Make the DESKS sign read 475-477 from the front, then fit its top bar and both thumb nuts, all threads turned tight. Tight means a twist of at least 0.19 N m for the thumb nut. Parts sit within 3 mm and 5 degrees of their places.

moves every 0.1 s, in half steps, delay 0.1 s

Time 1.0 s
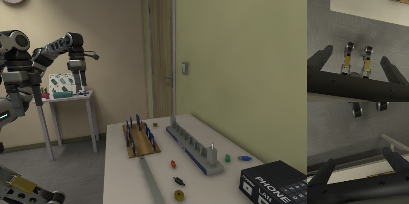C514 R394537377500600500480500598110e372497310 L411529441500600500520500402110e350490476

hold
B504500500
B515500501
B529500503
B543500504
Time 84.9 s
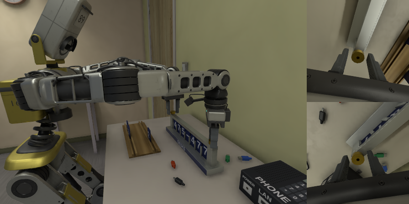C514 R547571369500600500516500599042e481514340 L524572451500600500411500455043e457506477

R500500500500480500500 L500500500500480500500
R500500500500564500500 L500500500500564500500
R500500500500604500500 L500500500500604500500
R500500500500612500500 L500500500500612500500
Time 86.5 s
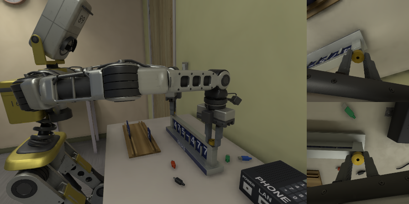C514 R547572369500600500543500410026e481512341 L524572451500600500547500588026e457510479

R500500500501612498500 L500500500500612500500
R500500500502612501500e499492502 L500500500500612500500
R500500500502612501500 L500500500500612500500
R500500500500612500500 L500500500500612500500
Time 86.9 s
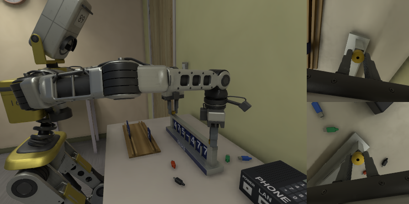C514 R547572369500600500462500407026e481511341 L524572451500600500597500524026e457510479

R500500500500612500500 L500500500500612500500
R500500500500612500500 L500500500500612500500
R500500500500612500500 L500500500500612500500
R500500500500612500500 L500500500500612500500
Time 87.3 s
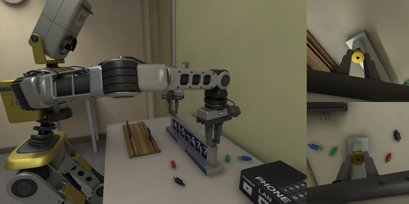C514 R547572369500600500406500466026e481510341 L524572451500600500583500445026e457512480

R500500500500612500500 L500502500500612500500
R500502500500612500500e499490504 L500502500500612500500
R500502500500614500500 L500502500500612500500
R500502500500606500500 L500502500500606500500
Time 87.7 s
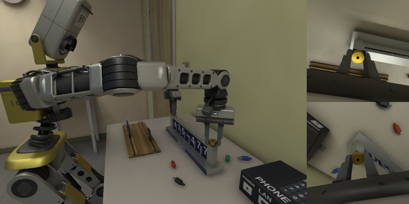C514 R547572369500600500411500546026e481509341 L524572451500600500515500401026e457513480

R500502500500566500500 L500502500500568500500
R500500500500524500500
hold
hold
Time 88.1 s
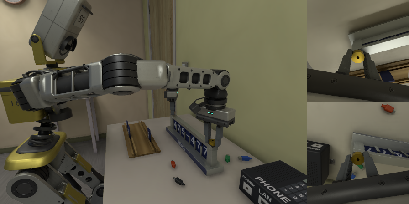C514 R547572369500600500437500577026e481508342 L524572451500600500475500403026e457513480

R500500500500454500516 L500500500500454500516
R500500500500408500500 L500500500500408500500
R500500500500388500500 L500500500500390500500
R500500500500388500500 L500498500500388500500e501490496
